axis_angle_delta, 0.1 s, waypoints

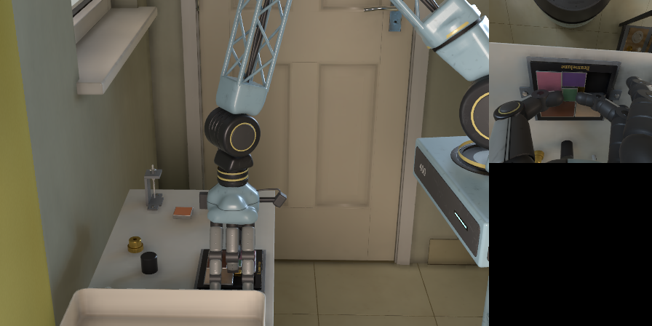R 536 -77 18, 1 5 -100, 12 99 5, 20, tips 0 -24 157, 30 106 170, 0 19 160, -30 106 171. Camera 617 1187 796, -8 -91 -40, -100 9 -1

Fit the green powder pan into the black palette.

position: 0.0 0.0 0.0; rotation: -0.18 0.02 -0.98 0.2; gripper: 0.5; thumb: 0.0 0.1 0.0; index: 0.0 0.0 0.0; middle: 0.0 -0.2 -0.1; ring: 0.0 0.0 0.0
